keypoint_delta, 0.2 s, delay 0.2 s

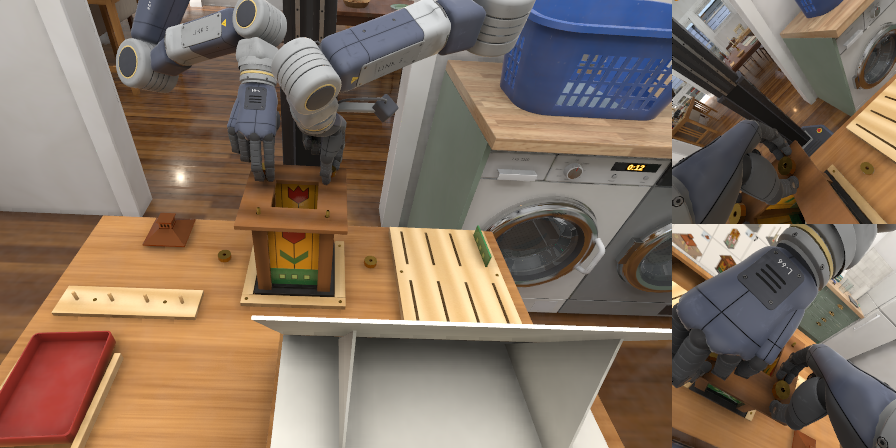R -100 389 579, 1 100 0, -2 0 -100, 31, tips 15 23 124, 24 69 126, 6 70 125, -10 40 65, -21 39 59. L 10 389 580, 0 100 0, -19 0 -98, 31, tips 15 -24 125, 23 -69 126, 6 -70 125, -10 -41 66, -22 -39 59. Base. Camera 577, 4 67 74, 100 -6 0

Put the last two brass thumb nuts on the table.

R500500500498500491501500510t500505500i500494500m500495500r500500501l500500500 L499499500504500509497500490t500494500i500506500m500504501r500500500l500500500 B500500500
